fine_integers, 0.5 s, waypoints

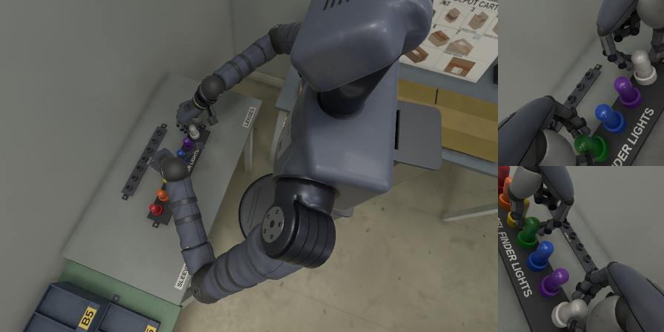R 458 -110 929, 0 0 -100, 90 43 0, 21, tips 15 29 125, 24 65 125, 6 65 125, -10 40 66, -21 39 60. L 475 51 928, 0 0 -100, -86 50 0, 22, tips 15 -28 125, 24 -64 126, 7 -65 125, -10 -40 66, -22 -39 60. Base. Camera 144 284 1777, 8 -33 -94, -97 -24 0
45788,-11018,92937,-16800,-26545,-76,2138,1501,2877,12452,2417,6542,12514,632,6488,12508,-953,4036,6594,-2106,3933,5972,47526,5142,92778,15674,-27226,-57,2165,1524,-2778,12487,2362,-6394,12593,658,-6492,12531,-999,-4000,6590,-2175,-3915,5965,0,0,0

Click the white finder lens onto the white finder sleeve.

45807,-11011,92928,-16803,-26546,-74,403,1607,4220,12073,2296,6007,12393,633,5839,12292,-950,4035,6173,-2023,3938,5556,47493,5142,92734,15672,-27225,-61,407,1685,-4381,12030,2298,-5573,12363,643,-5743,12292,-996,-3999,6122,-2058,-4014,5620,-15,0,-2
